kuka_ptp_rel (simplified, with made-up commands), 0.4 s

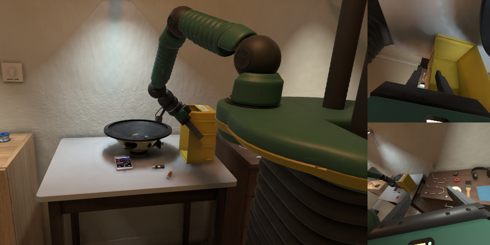R joints 64 12 -8 120 54 83 55, 347 -394 453, 66 53 -53, 53 -83 -16, 110. L joints 31 68 7 81 42 56 39, 530 241 128, 10 -68 -73, 99 15 0, 42. Torso joints 737. Base. Camera -613 453 513, 95 -12 -28, -11 -99 5

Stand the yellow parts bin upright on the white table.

L: PTP_REL {A1 0.04, A2 -0.07, A3 -0.05, A4 -0.01, A5 -0.06, A6 0.14, A7 0.05}
L: GRIP(0.0)
